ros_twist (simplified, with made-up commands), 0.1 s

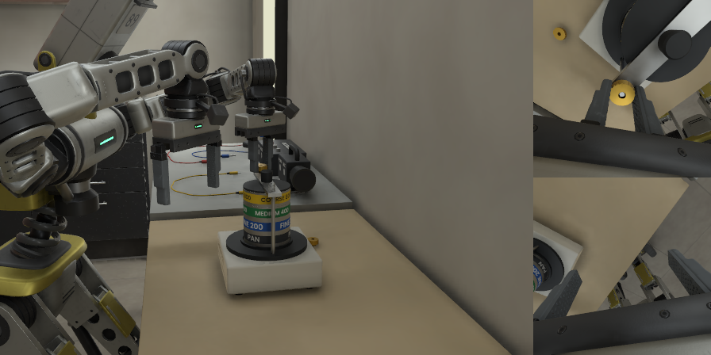R 340 -230 1053, 0 0 -100, -50 -86 0, 110. L 428 104 1013, 0 0 -100, -72 -70 0, 27. Base. Camera 537 -1068 1298, -8 96 -26, 100 8 0

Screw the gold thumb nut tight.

right_twist: {linear: {x: 0.000, y: 0.000, z: 0.000}, angular: {x: 0.00, y: 0.00, z: 0.00}}
right_gripper: {position: 0.110}
left_twist: {linear: {x: 0.000, y: 0.000, z: -0.003}, angular: {x: 0.00, y: 0.00, z: 1.04}}
left_gripper: {position: 0.000}
cmd_vel: {linear: {x: 0.000, y: 0.000}, angular: {z: 0.00}}
